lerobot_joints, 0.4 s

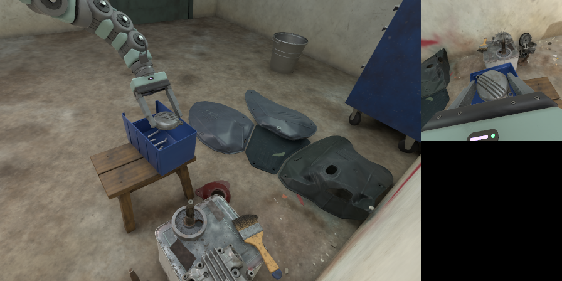R joints -36 -18 9 30 -40 -26 -70, 293 -210 372, 51 -57 -64, -75 -66 0, 84. Torso joints 15. Base. Camera 422 -798 826, 3 74 -67, 99 4 9
{"j1.pos": -35.7, "j2.pos": -17.7, "j3.pos": 8.9, "j4.pos": 30.2, "j5.pos": -39.9, "j6.pos": -26.1, "j7.pos": -69.7, "grip.pos": 76, "t1.pos": 14.6, "forward.pos": 0.0, "left.pos": 0.0, "turn_left.pos": 0.0}

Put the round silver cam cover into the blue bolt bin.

{"j1.pos": -35.6, "j2.pos": -17.6, "j3.pos": 9.2, "j4.pos": 30.2, "j5.pos": -39.4, "j6.pos": -26.2, "j7.pos": -69.7, "grip.pos": 67, "t1.pos": 14.6, "forward.pos": -31.4, "left.pos": -16.0, "turn_left.pos": 4.4}
